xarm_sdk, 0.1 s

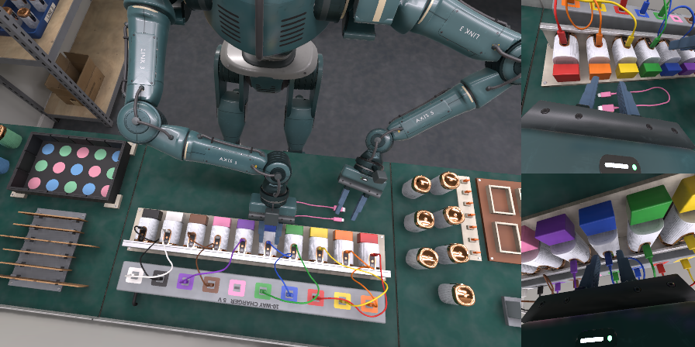R 511 68 77, 65 1 -76, 0 100 0, 30. L 416 268 65, 81 -24 -54, -28 -96 0, 34. Base. Camera 606 63 825, -34 -5 -94, -13 99 -1
right.set_servo_cartesian([510.9, 67.8, 77.4, 179.8, 40.9, -179.9])
right.set_gripper_position(230)
left.set_servo_cartesian([415.9, 268.4, 64.6, 179.8, -57.2, -16.2])
left.set_gripper_position(261)
base.move(0.0, 0.0, 0.0)

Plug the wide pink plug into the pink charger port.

right.set_servo_cartesian([505.2, 67.0, 85.5, 179.8, 40.9, -179.9])
left.set_servo_cartesian([415.8, 270.9, 66.1, 179.5, -56.9, -15.8])
base.move(0.1, 0.0, 0.0)
